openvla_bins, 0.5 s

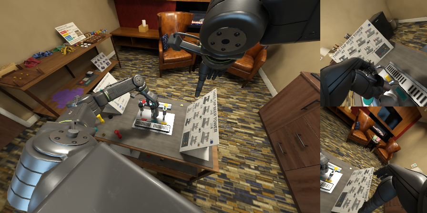R 127 -68 322, 0 64 77, 49 -67 56, 81, tips 13 -10 103, 18 89 104, 3 90 105, -11 90 102, -24 88 86. L -52 0 729, 0 64 77, -94 -25 22, 29, tips 14 -18 105, 20 -60 106, 4 -59 106, -8 -36 47, -18 -35 43. Base. Camera 773, 0 -64 -77

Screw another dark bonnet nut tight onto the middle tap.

128 128 128 128 128 128 255 128 128 128 128 128 128 128 128 128 128 128 128 128 128 128 128 128 128 128 128 128 155 128 137 127 128 117 128 128 117 128 128 130 131 128 128 129 128 128 128
